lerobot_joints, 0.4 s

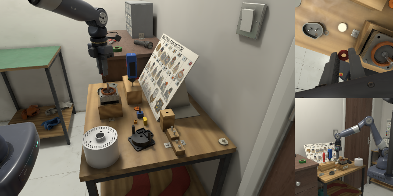R joints -43 37 76 1 67 5, 422 341 157, 0 1 -100, 60 -80 -1, 19. Torso joints 476. Base. Camera 435 -463 468, 20 85 -50, 97 -23 -1
{"j1.pos": -42.9, "j2.pos": 37.3, "j3.pos": 75.6, "j4.pos": 0.7, "j5.pos": 66.7, "j6.pos": 5.4, "grip.pos": 17, "t1.pos": 476.2, "forward.pos": 0.0, "left.pos": 0.0, "turn_left.pos": 0.0}

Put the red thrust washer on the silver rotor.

{"j1.pos": -34.4, "j2.pos": 30.3, "j3.pos": 83.4, "j4.pos": 0.2, "j5.pos": 66.6, "j6.pos": 4.1, "grip.pos": 9, "t1.pos": 476.2, "forward.pos": 0.0, "left.pos": 0.2, "turn_left.pos": 0.0}
